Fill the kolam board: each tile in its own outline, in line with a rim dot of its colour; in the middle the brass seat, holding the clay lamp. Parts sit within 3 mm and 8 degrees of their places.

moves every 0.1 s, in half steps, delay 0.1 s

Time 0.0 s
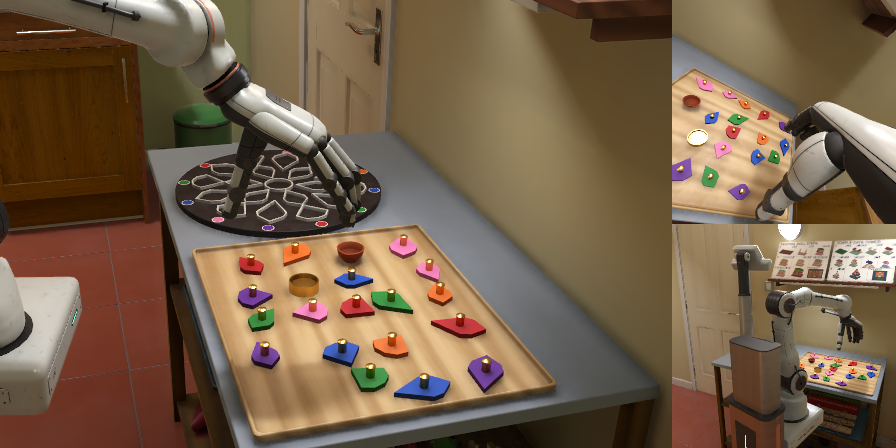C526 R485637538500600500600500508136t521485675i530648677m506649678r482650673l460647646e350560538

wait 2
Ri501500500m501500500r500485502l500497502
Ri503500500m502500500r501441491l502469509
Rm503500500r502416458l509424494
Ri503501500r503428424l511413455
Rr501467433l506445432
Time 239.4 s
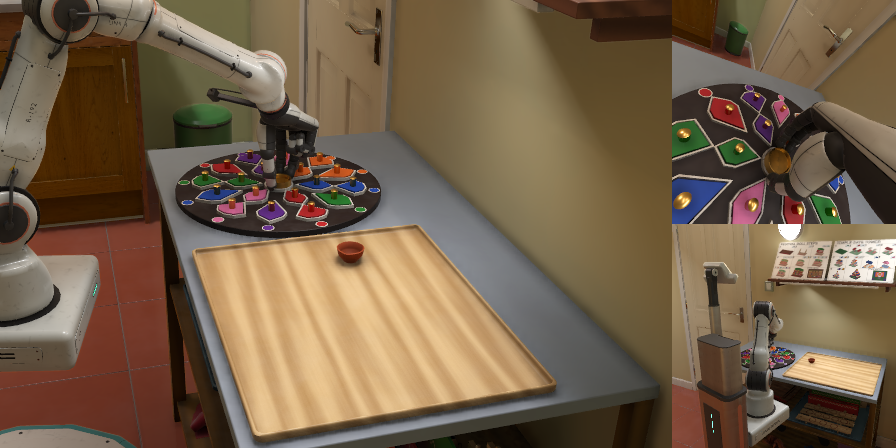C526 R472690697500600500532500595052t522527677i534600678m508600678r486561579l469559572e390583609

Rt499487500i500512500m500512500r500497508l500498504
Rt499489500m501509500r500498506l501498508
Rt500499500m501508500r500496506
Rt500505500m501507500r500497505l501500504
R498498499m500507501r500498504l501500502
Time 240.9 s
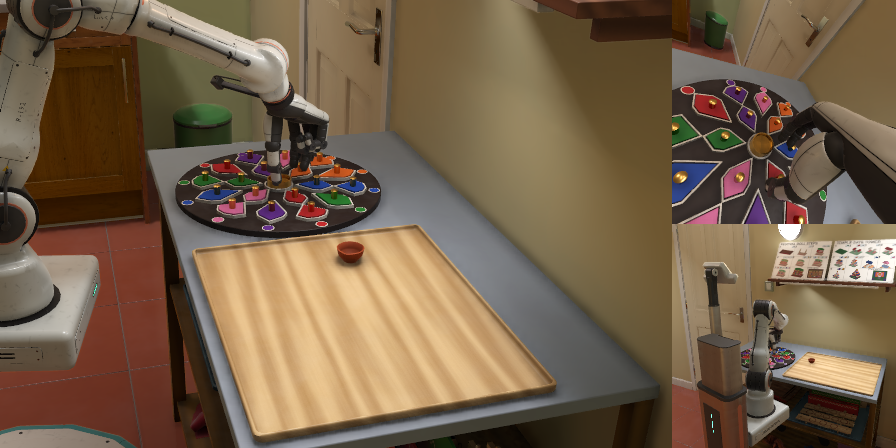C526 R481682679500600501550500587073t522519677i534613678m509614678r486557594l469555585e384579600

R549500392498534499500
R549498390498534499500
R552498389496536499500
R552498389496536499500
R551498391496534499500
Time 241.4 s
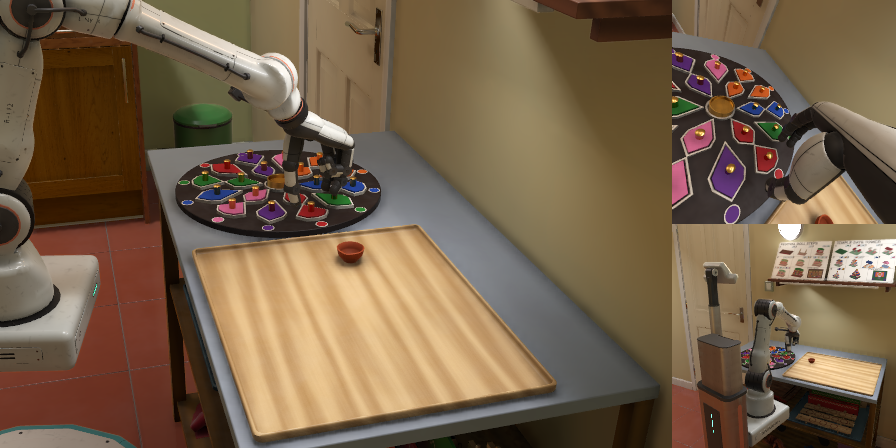C526 R496682648499600501578500563073t522519677i534613678m509613678r486557594l469555585e382578595

R551500391498536499500
R551502393498534499500
R546504400496532499500
R534508421496526499500
R523510447497518497500
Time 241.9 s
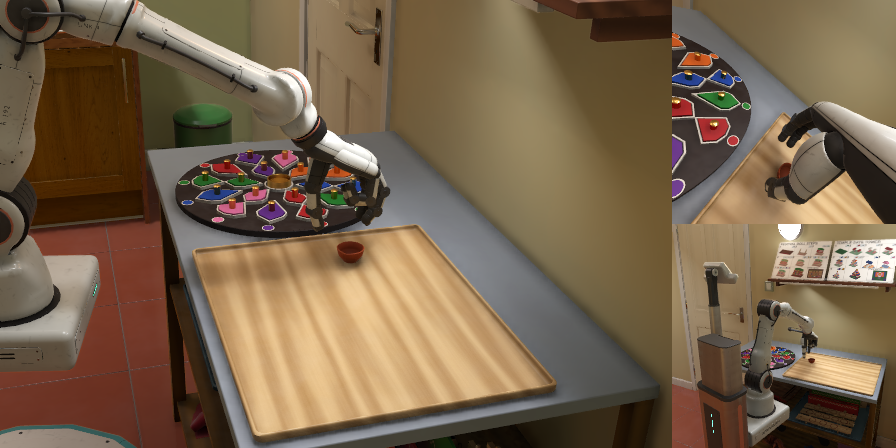C526 R508683621499600501593501537073t522519677i534613678m509613678r486557594l469555585e385579591

R513508470
R504506489
R501502498498500499500
hold
hold
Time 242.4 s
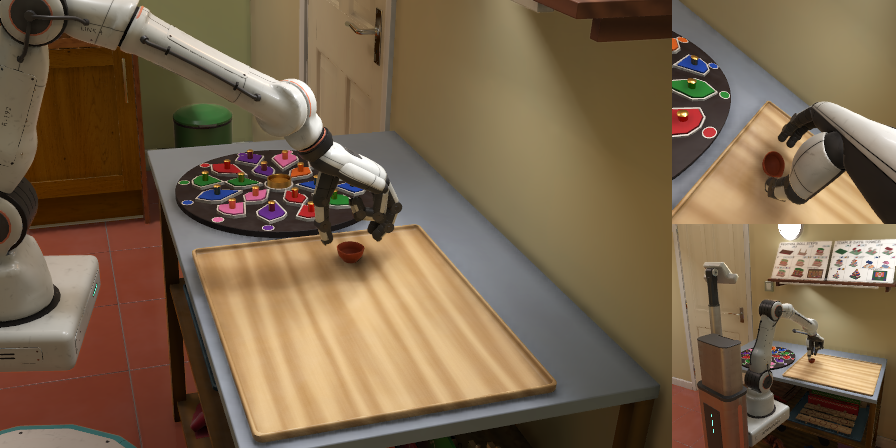C526 R510685617500600500594500533073t522519677i534613678m509613678r486557594l469555585e387579591

hold
R498506499t500505500i500495500m500495500
R496514499
R496522499i500495500m500495500
R498526499t500504500i500495500m500494500
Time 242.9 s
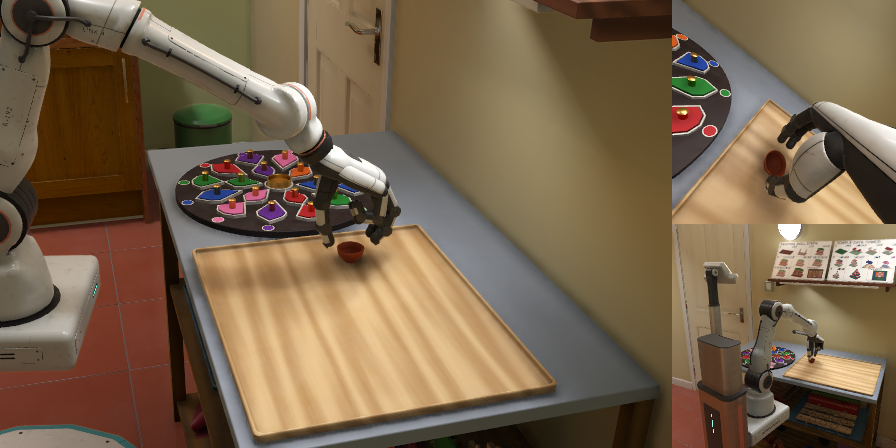C526 R510688617500600500594500534063t522524677i534608678m509608678r486557594l469555585e387579591

R498524499t500504500i500495500
R498516499t500504500i500495500m500494500
R498506499t500504500i500495500m500494500
Rt500505500i500495500m500494500
Rt499505500i500495500m500494500
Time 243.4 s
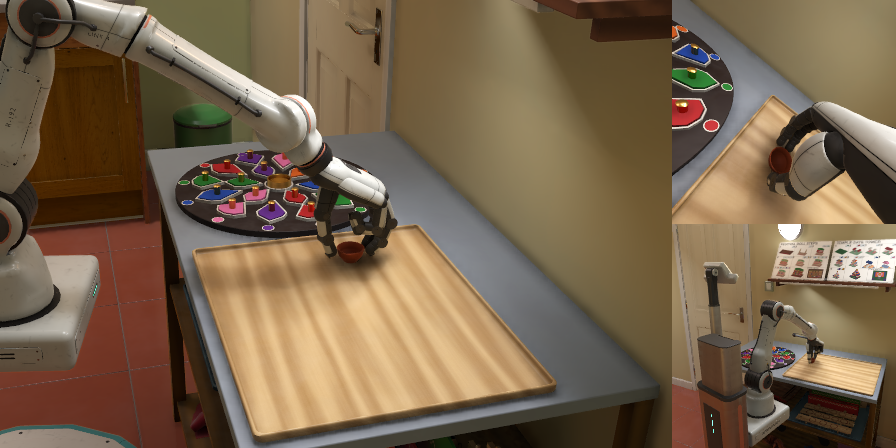C526 R510692617500600500594500534049t522529677i534601678m509599678r486557594l469555585e389580591

Rt499505500i500495500m500494500
Rt499500500i500495500m500499500
Ri500495500
Rt500503499i500499500m500498499
Rt501509499i500499500m500495499r500500499l501500499
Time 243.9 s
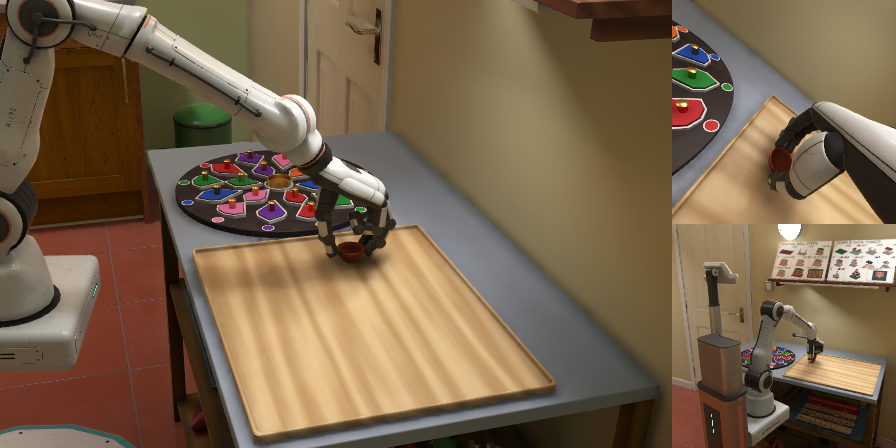C526 R510692617500600500594500534045t521530677i534595678m509597678r486557594l469555585e389580591

Rt501514498i499497499m500493498r500500496l501501496
Rt501516497i499494498m500492497
R498496499t501514497r500500496l501501496
R498486499t501513498r500500496l501501496
R498472499t501512498i499495499m500493498r500500496
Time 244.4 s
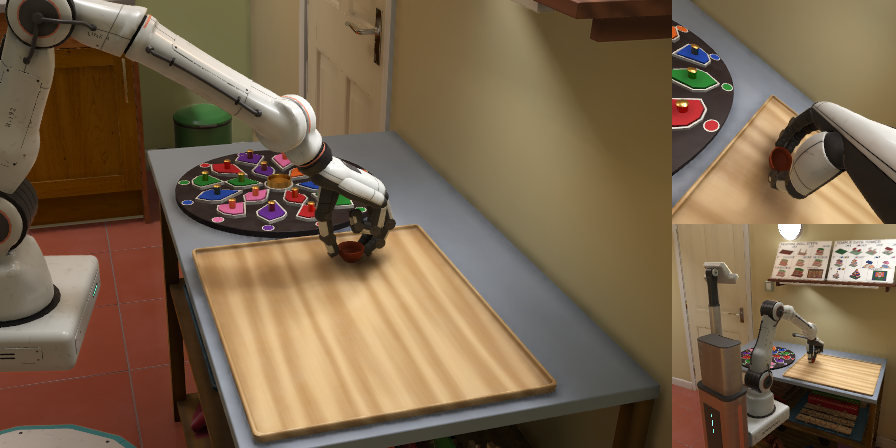C526 R510691617500600500594500534041t521533677i534595678m509596678r486557589l470557580e389580591

R497458501r499500496l500501497
R493450508i499496499r499501496l500501497
R484454528t501512498r500501496l500501497
R473466552
R463482576r500501497l500501497
